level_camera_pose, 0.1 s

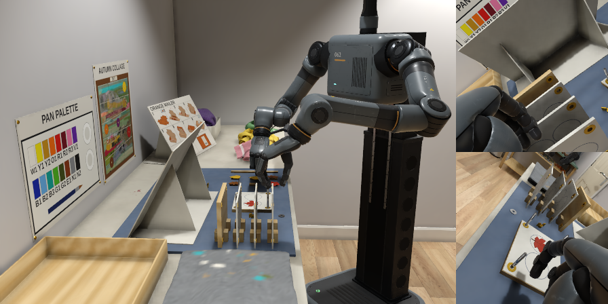R 116 484 1514, -1 100 0, -27 -1 -96, 33, tips 17 13 110, 27 80 112, 6 44 75, -13 40 67. L 120 384 1132, 0 100 1, 100 0 -8, 22, tips 17 -27 124, 25 -66 125, 6 -66 125, -14 -66 121. Base. Camera 557, -1 26 97, 100 2 0
R529621629499600500473499404033t500500500i500500500m500500500r500500500 L530596533500600501600500492022t500500500i500500500m500500500r500500500 B500500500

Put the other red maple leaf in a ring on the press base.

R533625639500600500473500404033
